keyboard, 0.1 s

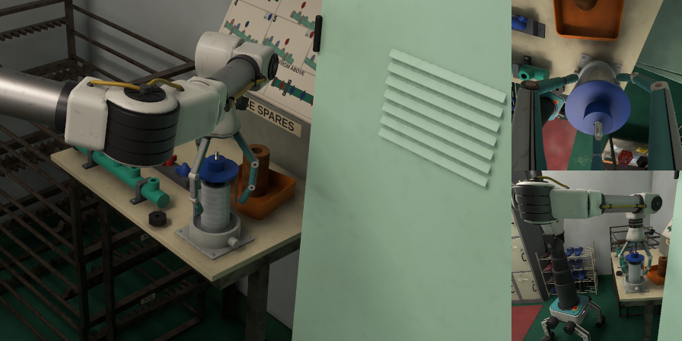R -38 858 1361, 0 100 -1, 46 0 -89, 87, tips 0 -48 199, 43 26 200, -44 26 199. Base. Camera 951, 2 50 86, 100 -5 0

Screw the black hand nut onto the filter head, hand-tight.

> r17 z19 thumb 0 -3 0 index 3 1 -1 middle -3 1 0
